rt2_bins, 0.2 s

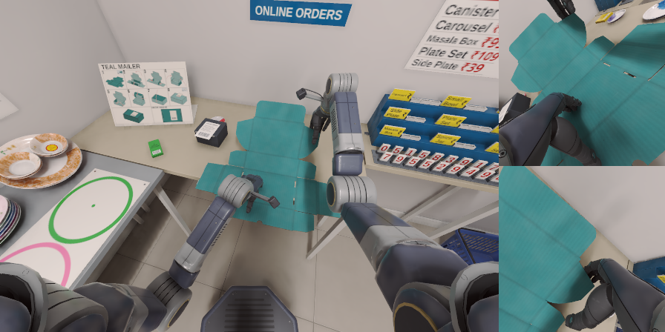R 660 -254 996, -26 6 -96, 94 -21 -26, 78, tips 15 0 124, 21 93 125, 4 94 125, -12 93 122, -27 93 108. L 460 -19 866, 2 1 -100, -93 38 -1, 96, tips 15 12 123, 21 -106 124, 4 -103 125, -13 -107 122, -28 -104 102. Base. Head 0 50. Camera 106 0 1470, 64 0 -77, 0 -100 0

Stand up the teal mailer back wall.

0 110 130 143 127 122 133 49 128 128 128 128 128 128 128 128 128 128 128 128 128 128 128 128 128 128 128 128 128 0 128 128 128 128 128 128 128 127 128 128 128 128 128 128 128 128 128 128 128 128
